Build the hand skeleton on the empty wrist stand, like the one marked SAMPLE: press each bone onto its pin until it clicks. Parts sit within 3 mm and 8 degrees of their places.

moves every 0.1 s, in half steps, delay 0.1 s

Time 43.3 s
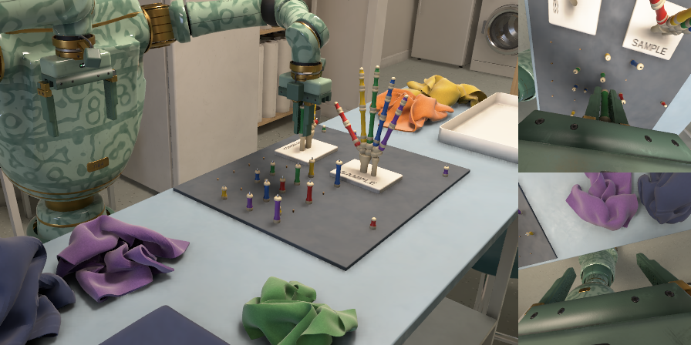C525 R421592489500600500435500424110e363545445 L524614552500600499576499436014e507557626

L517482599
L516490601
L516496601
L516502601
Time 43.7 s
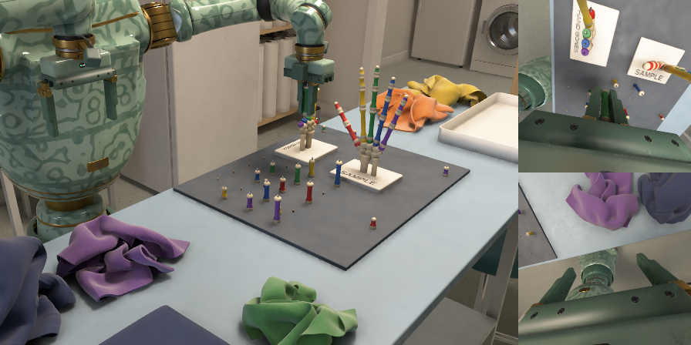C525 R421592489500600500435500424110e363545445 L527611573500600499576499436014e501559645

L515508595
L512514574502500502500
L508518549
L505512524
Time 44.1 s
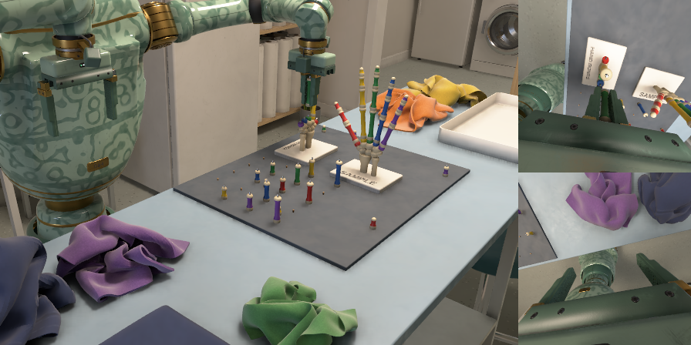C525 R421592489500600500435500424110e363545445 L530613591499600499576500436014e495564656

hold
hold
hold
hold
L498510502498500500500
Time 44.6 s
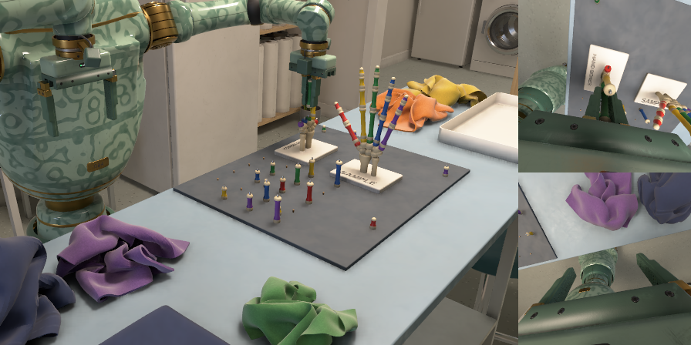C525 R421592489500600500435500424110e363545445 L531614593499600499576501436014e495564656

L498522502496500501500
L498524500
L500520500
L498518500
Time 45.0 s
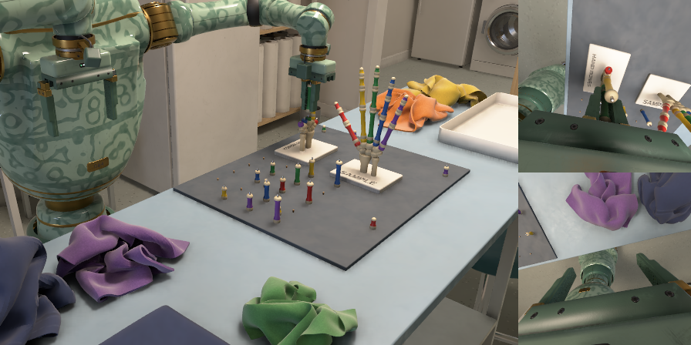C525 R421592489500600500435500424110e363545445 L531618593498600498576500436014e494565657

L498516500
L498510502
hold
hold
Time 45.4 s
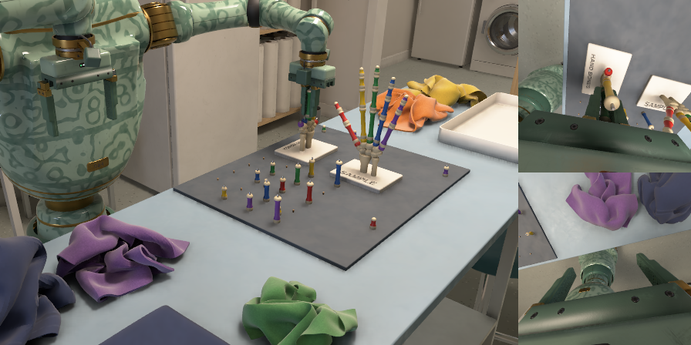C525 R421592489500600500435500424110e363545445 L531621593498600498576500435014e494566657

L500500500
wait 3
L500500502500500500518
hold
hold
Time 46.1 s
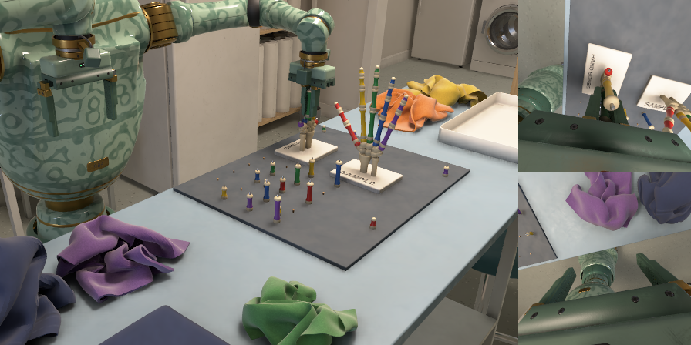C525 R421592489500600500435500424110e363545445 L531621593498600498576501435014e494566657

hold
hold
hold
L498498500
